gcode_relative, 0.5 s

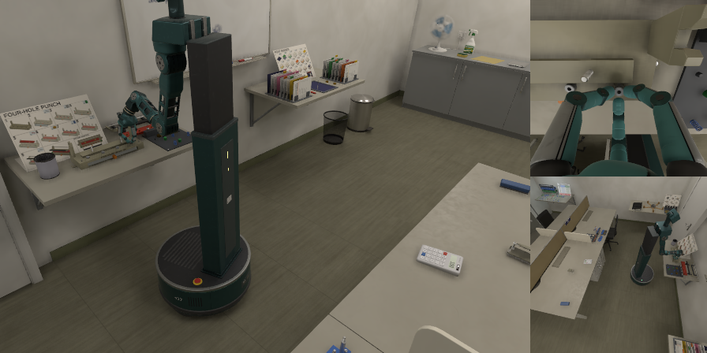R 463 -88 55, 0 0 -100, -78 -63 0, 11, tips 0 -16 153, 15 9 153, -8 5 150. Base. Camera -908 1329 950, 32 -79 -52, -92 -39 2

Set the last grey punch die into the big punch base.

G91 G1 X0.2 Y-0.1 Z-6.6 A0.0 B0.0 C0.0 S0.0
